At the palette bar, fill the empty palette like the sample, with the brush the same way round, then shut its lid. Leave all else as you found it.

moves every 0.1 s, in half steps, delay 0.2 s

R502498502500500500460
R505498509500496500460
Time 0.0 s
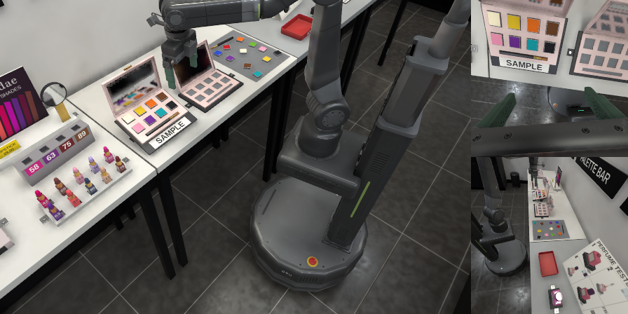C550 R463664467500600500546500589110e554589464

R510500523500490500460
R517500546500484500460
R523498571500478500460
R530498591500474500467
R534500600500472500500
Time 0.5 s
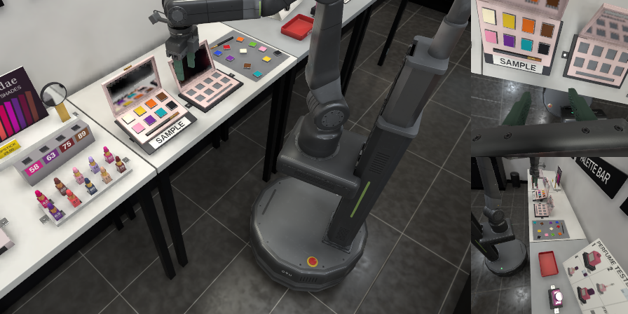C550 R466664476500600500535500594038e556588467

R534500602500472500500
R534498602500474500500
R534498604502474500500
R534498604502472500500
R534500604502472500500
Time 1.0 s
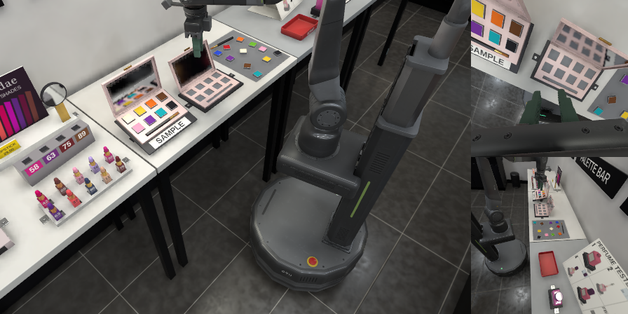C550 R474664503500600499511501599026e559588472

R534502604500474500500
R532506602500474500500
R528512603502472500500
R526520601502472500500
R522526602502472500500
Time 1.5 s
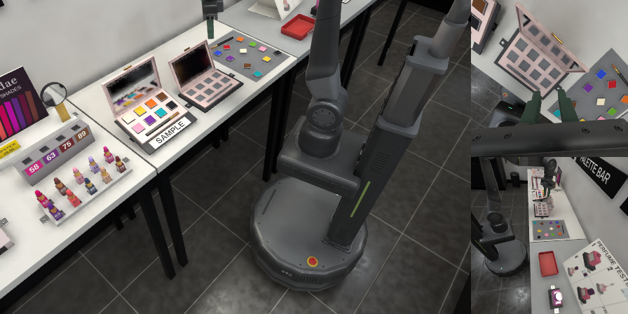C550 R482665531500600499485501599026e556589479

R519534600502472500500
R515540597500472500500
R513546595500474500500
R510550594502474500500
R510554592502472500500
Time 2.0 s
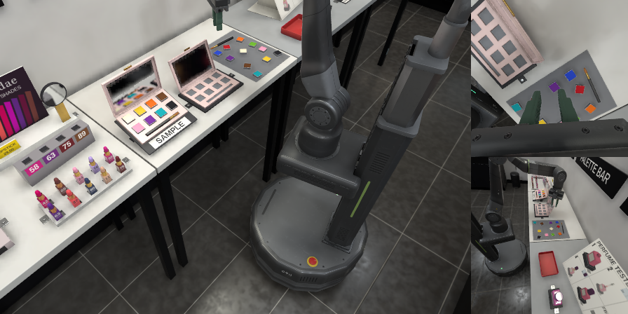C550 R487675558500600499461501592026e547593492

R510556590502472502500
R509558584502474502500
R508560576502474500500
R507560560500476500500
R505556544500482500500
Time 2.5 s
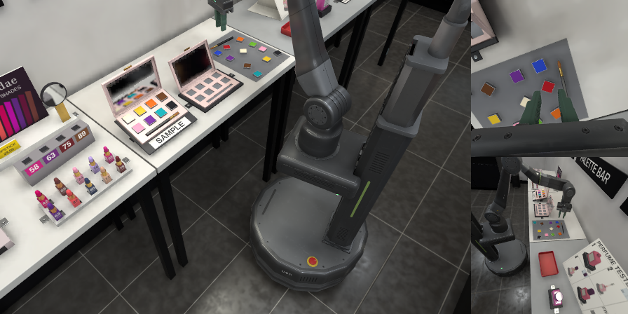C550 R489690582500600500439501579026e538603509

R504542526502488500500
R502530512
R502516502
hold
hold
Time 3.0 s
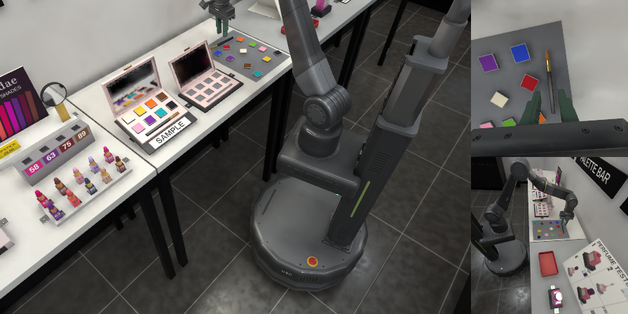C550 R489701589501600500432500573026e535608516

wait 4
R501498496
hold
R501496496
hold
hold
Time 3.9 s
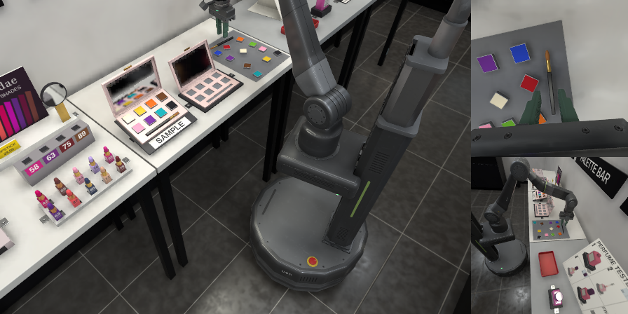C550 R489701589500600500432500573026e535607516

R502500498500500502494
R500510498
R498518500
R496526501500498500500
R498528498
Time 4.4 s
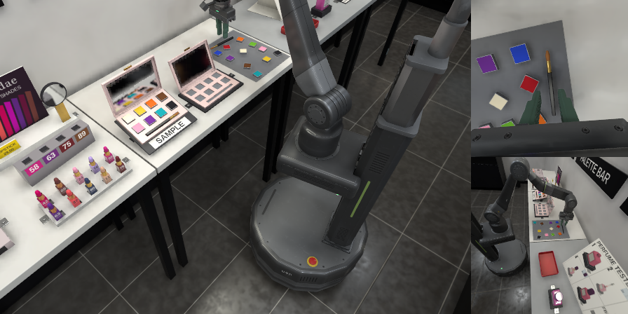C550 R489703589500600500432500573020e534608516

R500526498
R500522498
R502514498
R502508498
hold
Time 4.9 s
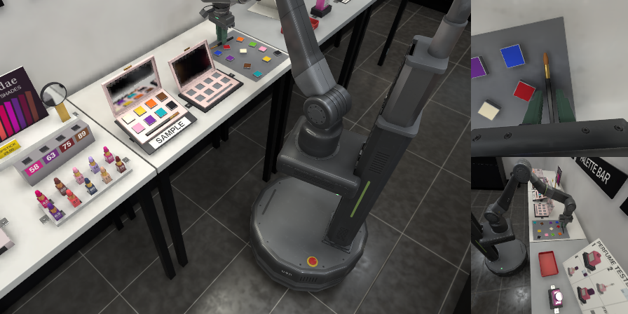C550 R489710589500600500431500573020e533610518

hold
R502500498500500500487
hold
hold
hold
hold
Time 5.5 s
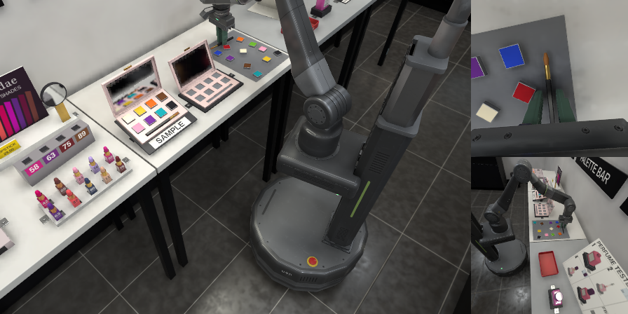C550 R489711589500600500431500573014e532610518

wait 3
R500488498
R500478498
R501464494500514500500
R502454484500532500500
R504452463500552500500
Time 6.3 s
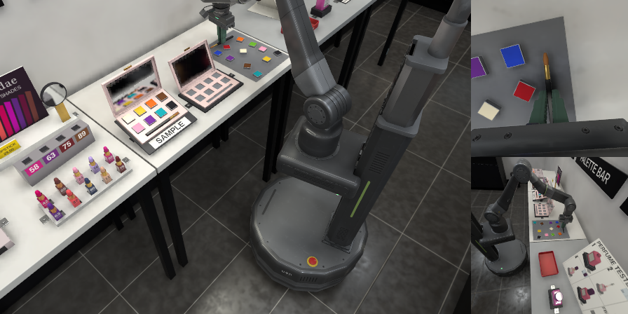C550 R489709589500600500431500573008e533610518

R507460442500566500500
R511474427500574500500
R510486420500574500500
R510494418500574500500
R510498418500576500500
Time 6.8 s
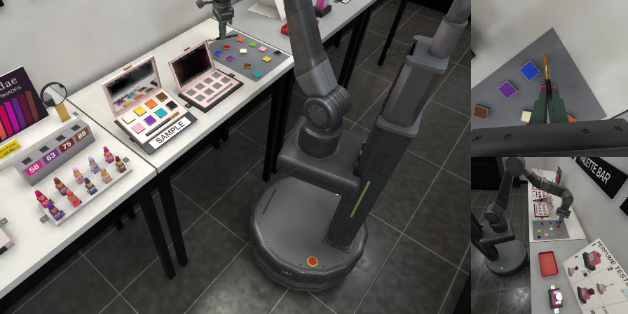C550 R490698576500600500480500598008e540600505

R510498420500576500500
R508498418500574500500
R506498418500574500500
R506498418498576500500
R502498419498576500500
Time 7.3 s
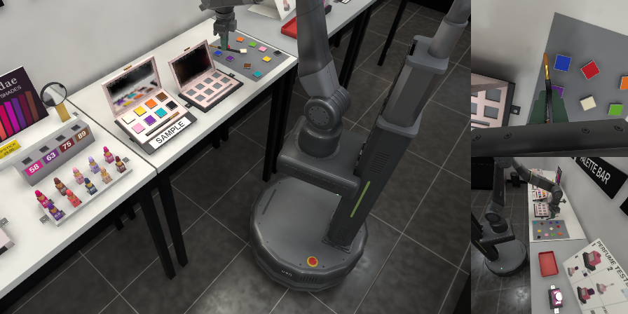C550 R492698554500600501547499588008e547593492

R500500419500574500500
R497500417500574500500
R496498418500576500500
R492498420500576500500
R490498421498576500500
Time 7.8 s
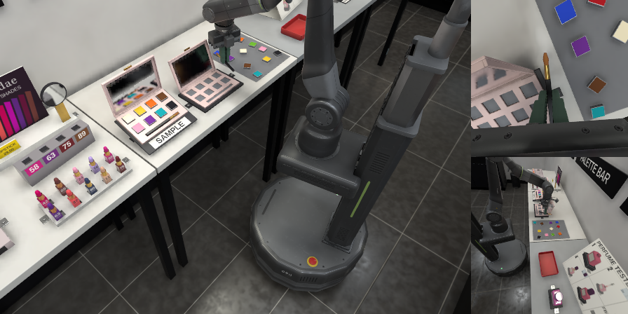C550 R492698532500600501593500538008e553590481

R490500423498576500500
R490504425500574500500
R490508435500574500500
R492512445500574502500
R496518458500560502500
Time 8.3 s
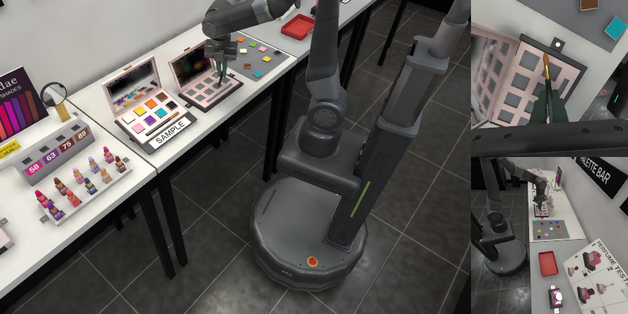C550 R490699512501600501595499470008e557588474

R497520470498544500500
R498518484498524500500
R499514494
hold
hold
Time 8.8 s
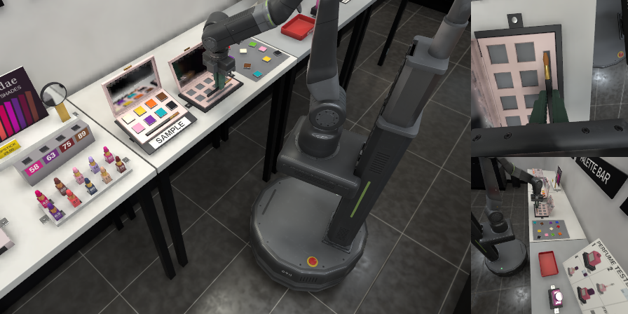C550 R488703503501600500576500435008e555589473

hold
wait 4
R502500502
hold
hold
R500500500
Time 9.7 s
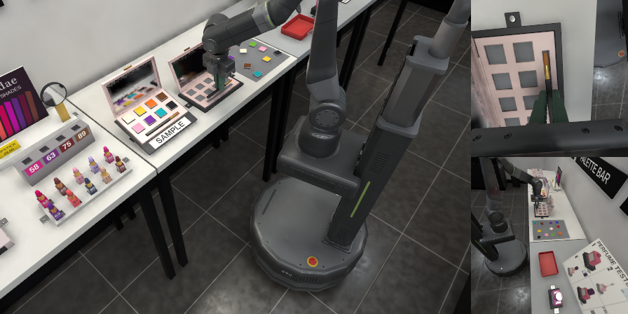C550 R488704504500600500576500435008e555589473

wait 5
R502508500
R500516500
R500514500
R500510500
R502504500
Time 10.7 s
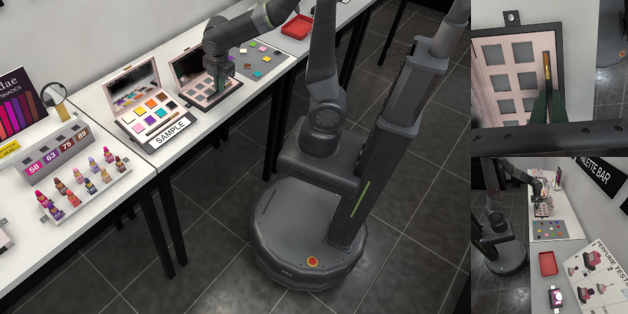C550 R488707504501600500576500435008e553589474

hold
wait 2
R504498501
R502498500
hold
hold
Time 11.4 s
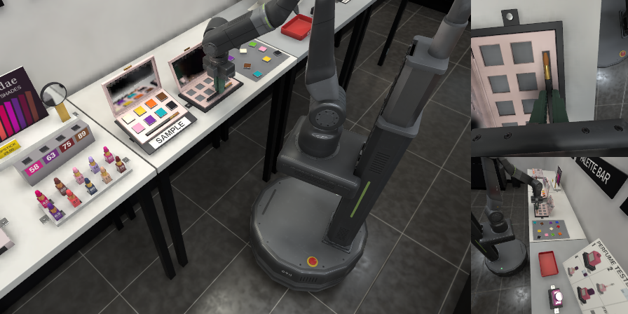C550 R489707504500600500576500435008e553589474

hold
R500498500
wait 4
R500500498
hold
R502502500
hold
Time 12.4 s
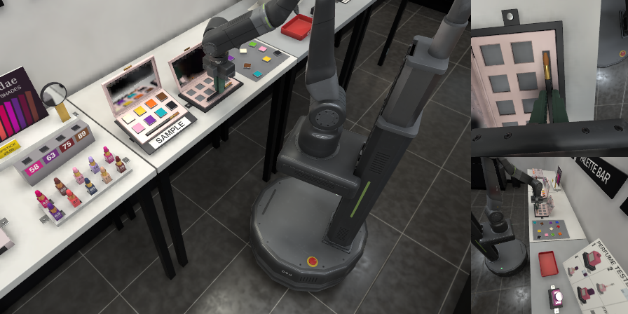C550 R488707503500600500576500435008e552589474

hold
hold
R500498500
hold
hold
R502498500
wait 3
R502506500
R502510500500500500507
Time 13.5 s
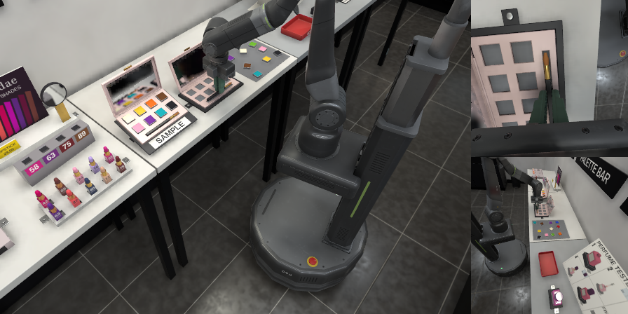C550 R488707503500600500576500435008e552589474

R502508500
hold
hold
hold
hold
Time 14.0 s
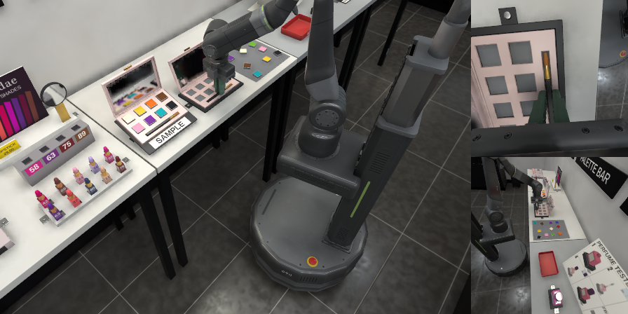C550 R488709503501600500576500435015e551590474

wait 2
R502484500
R503468506
R510454529500494500500
R521452556500486500526
R529464583500476500500
R535484598500470500500
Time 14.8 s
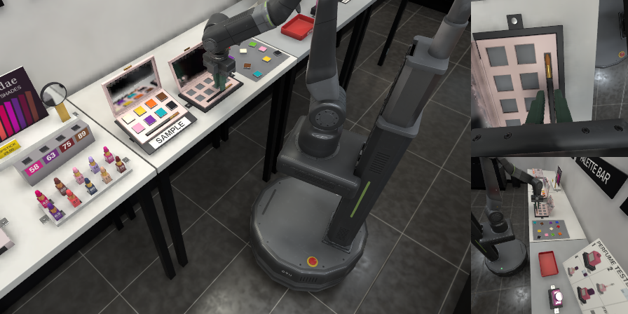C550 R490702507500600500578500437015e557588474

R536496606500468500500
R536500606502468500500
R536500606502468500500
R538502605500468498500
R536502606500468500500
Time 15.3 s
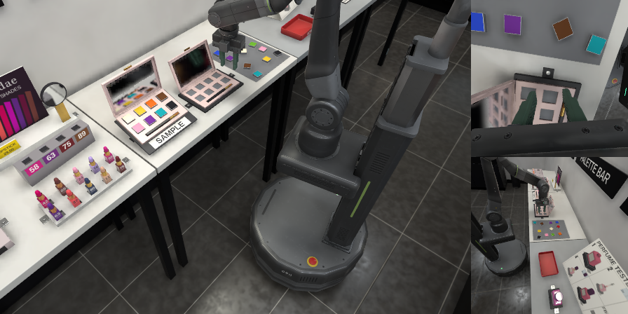C550 R498698534500600500592500461041e556589483

R534500606502468500500
R536502602502466500500
R535508594502468500500
R528516579502474500500
R519522560502482500500
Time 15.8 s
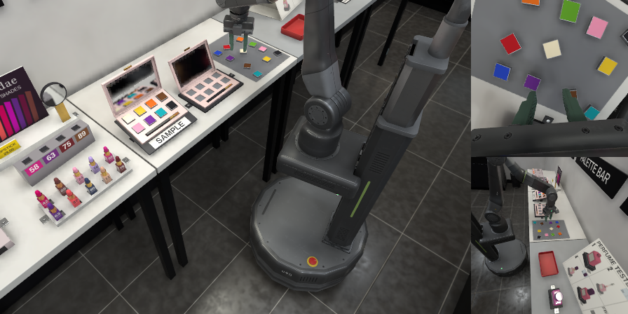C550 R508699562500600500599500490041e551593497

R511524535500490500500
R506522513
R502512502
hold
hold
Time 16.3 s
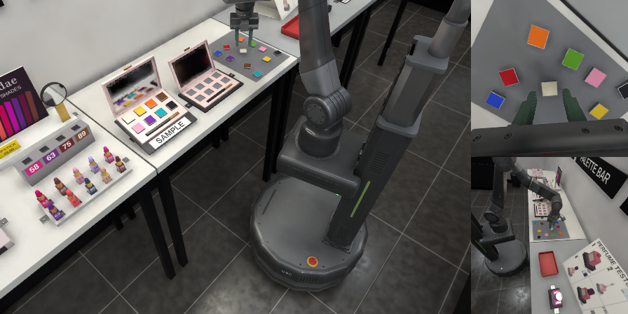C550 R512704573500600499600500501041e549597504

hold
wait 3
R501498496
hold
hold
hold
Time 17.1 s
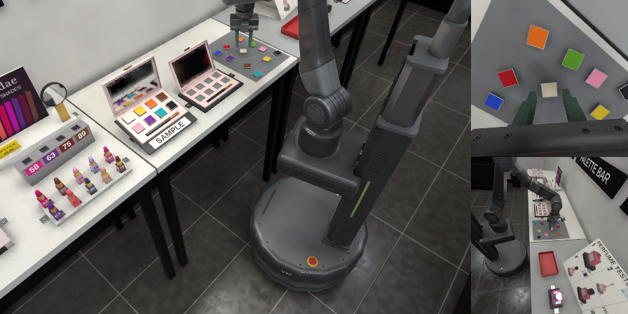C550 R512705573500600500600500501041e549597504

R500508498
R500516500
R500522500
R502522498
R502518498
R502510498
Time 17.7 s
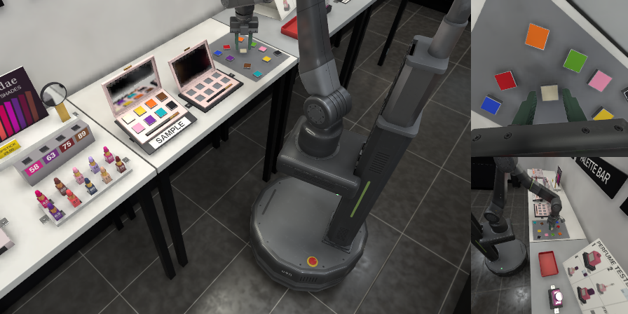C550 R511709573500600500600500501041e547598506

hold
hold
R500498498502500500485
hold
hold
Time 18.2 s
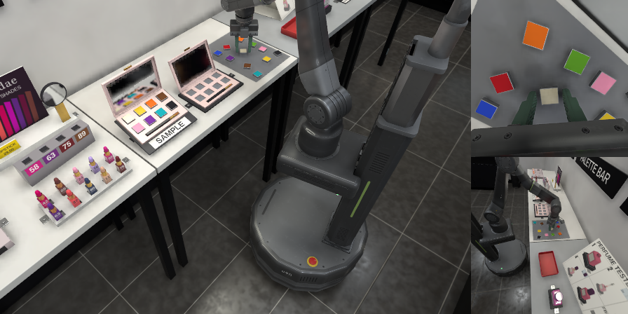C550 R512710573500600500600500501041e547598506

hold
hold
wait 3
R502482498
R499464494
R488448476500494500500
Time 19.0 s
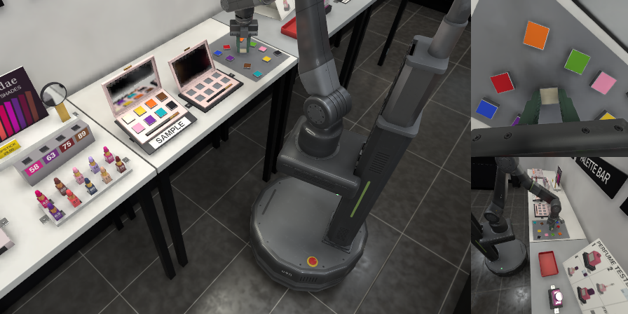C550 R511710573500600500600500501028e547598506

R474442451500486500500
R461456427500476500500
R450478411500470500500
R443492404498468500500
R440498402498468500500
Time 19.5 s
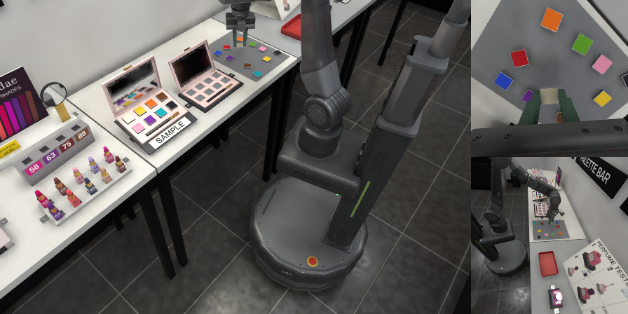C550 R506699564500600501599500511028e550594497

R439500404500468500500
R437500406500468500500
R433498409498468500500
R432498411498468500500
R430500412498468502500
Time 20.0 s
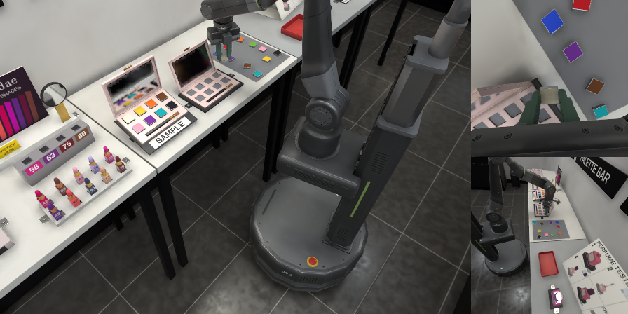C550 R490698539501600501592499540028e549592486

R430500414498468502500
R432502415500468500500
R435506421500468500500
R445514434498474502500
R460520449498482502500
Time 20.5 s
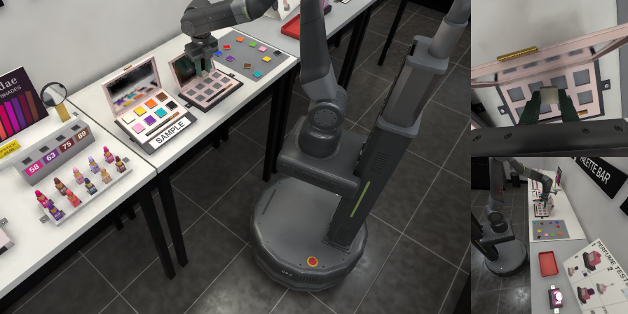C550 R470699513501600501574499567028e540593477

R477522471
R490520487500498500500
R497512496
hold
hold
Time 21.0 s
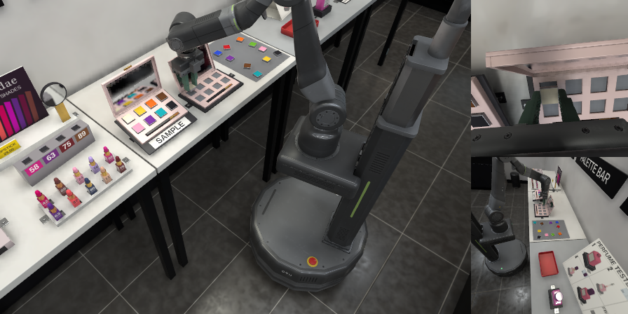C550 R462704504500600501566499575028e534596475

hold
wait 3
R504498501
hold
hold
hold
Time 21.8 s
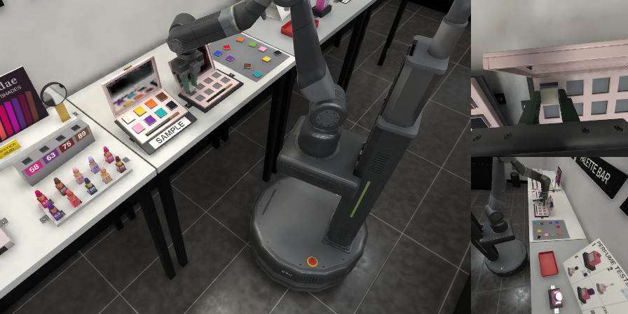C550 R462704504500600500566500575028e535596475

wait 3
R502506500
R502514500
R502514500
R502510500
hold
hold
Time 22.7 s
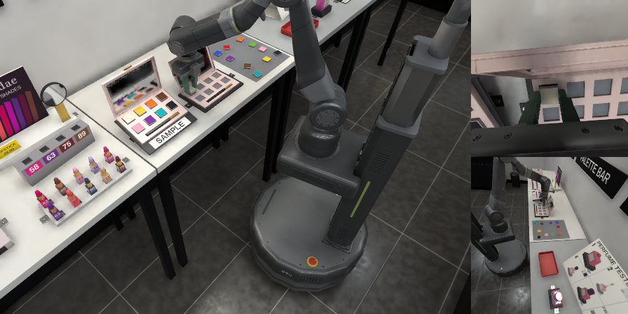C550 R462707504500600500566500575028e533596476

hold
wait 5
R502498498
hold
hold
hold
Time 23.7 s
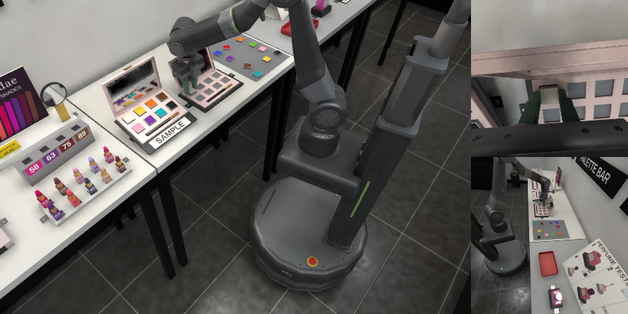C550 R462707504500600500566500575028e533596476

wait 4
R504498501
R502498502
R500500500
hold
hold
hold
R502496500
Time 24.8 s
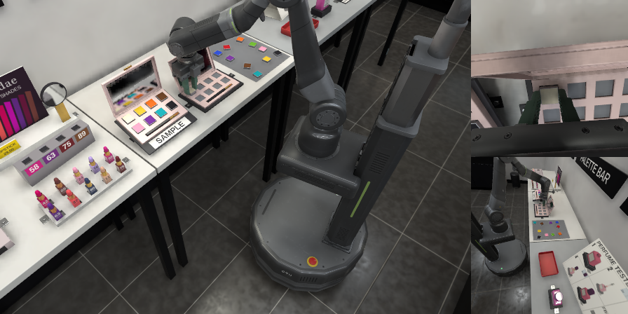C550 R462707504500600500566500575028e533596476

hold
R502496500
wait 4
R502506500
R502512500500500500507
R502510500
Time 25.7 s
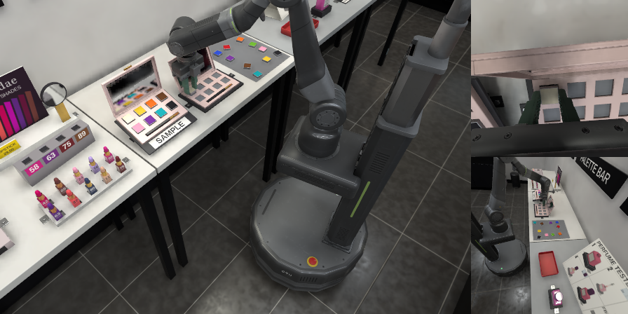C550 R462707504500600500566500575028e533596476

hold
hold
hold
hold
hold
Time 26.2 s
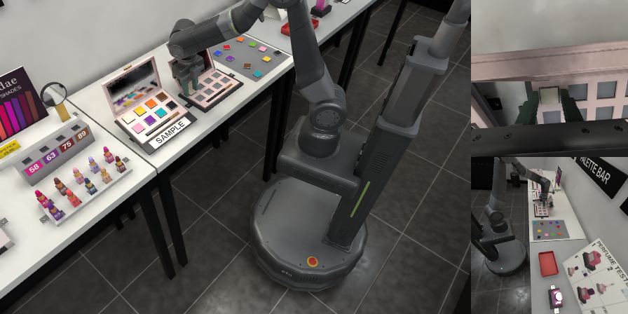C550 R462709504500600500566500575035e532597476

hold
R502484500
R507468503
R525454516
R545452532500500500506
R566464547
R580482559
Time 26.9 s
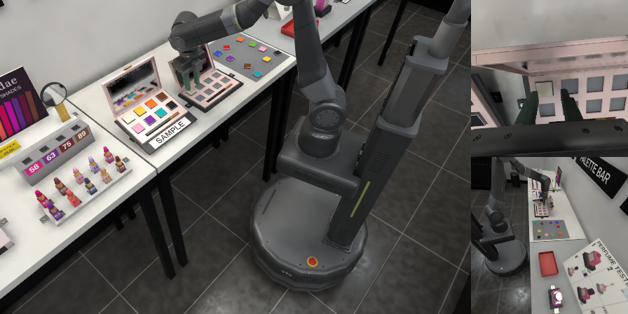C550 R466700507500600500566500575035e539594476

R587494564500498500500
R589498563
R589498563
R587498564
R587500564
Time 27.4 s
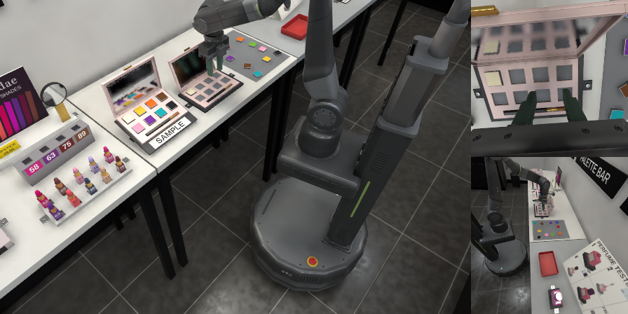C550 R488698524500600500565500576041e553590479

R586500562
R586500562
R587498564500498500500
R587498564
R587500564
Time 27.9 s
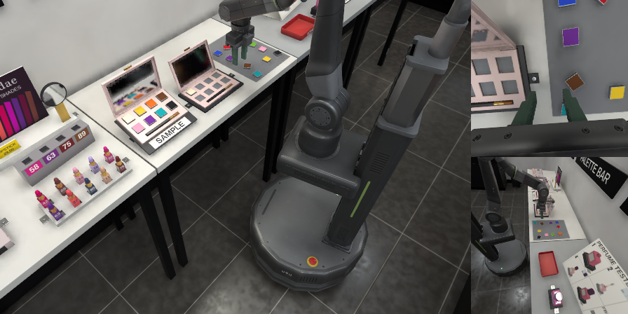C550 R511698541499600500565501576041e561588482

R582504560
R576508557
R562516547
R548524535502498498500
R527524520
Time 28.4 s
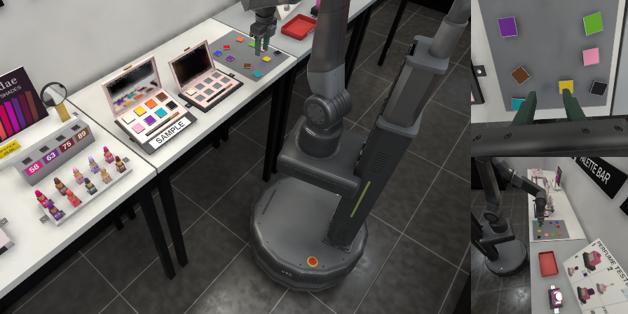C550 R532700556499600500565501576041e564589487

R511520508
hold
R502504498
hold
hold
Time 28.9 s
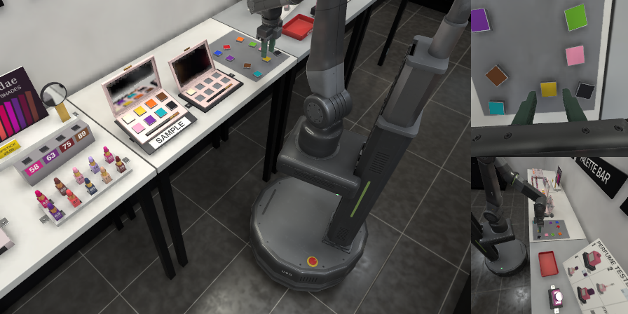C550 R536704559500600500564500577041e563589491

R500498500
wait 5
R497500496
hold
hold
hold
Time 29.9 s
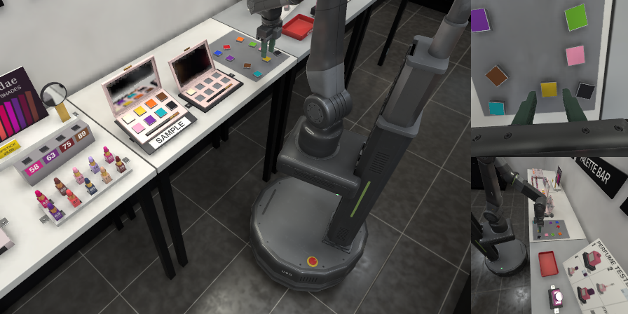C550 R535705559500600500564500577041e563589491

R500508500
R500518500
R502524498500502500500
R502522498
R500516498
R500510500
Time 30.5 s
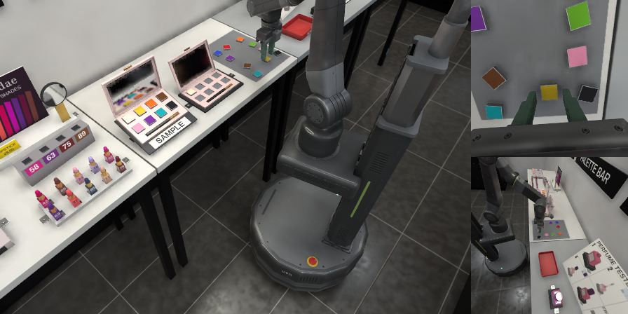C550 R536708559500600500564500576041e561590493

hold
hold
R500498498500500500485
hold
hold
hold
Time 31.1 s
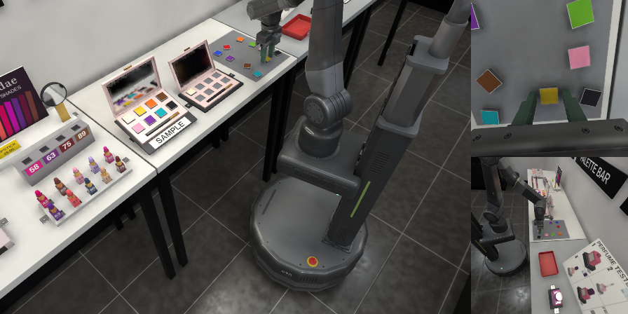C550 R535710559500600500565500576041e561591494

hold
hold
R500486498
R497468496
R482450487
R463442471
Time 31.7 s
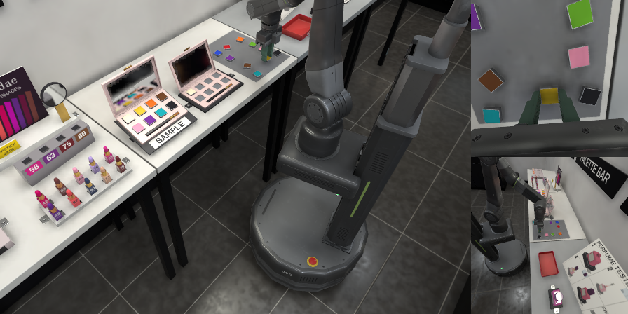C550 R535707559500600500565500576028e562590492

R438456455
R421476443
R412492439
R411498437
R411502437
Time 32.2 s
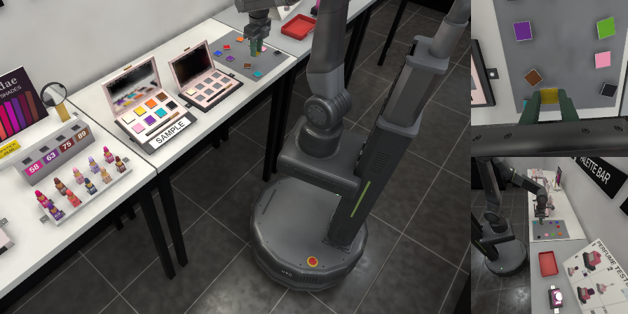C550 R518698547500600500565499576028e562588484

R411502437
R411500437500502502500
R412500439
R412500439
R412500439
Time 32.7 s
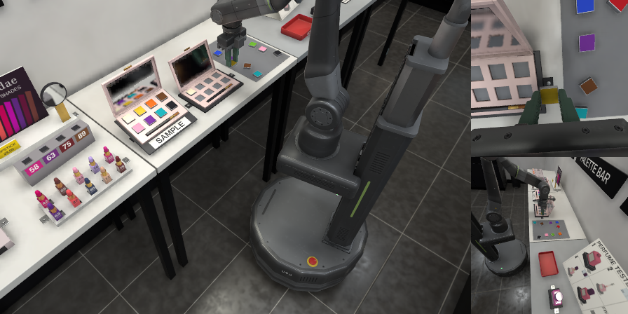C550 R497698532500600501565499576028e557589481

R416504440
R421508443
R434514453
R450520465
R473522480
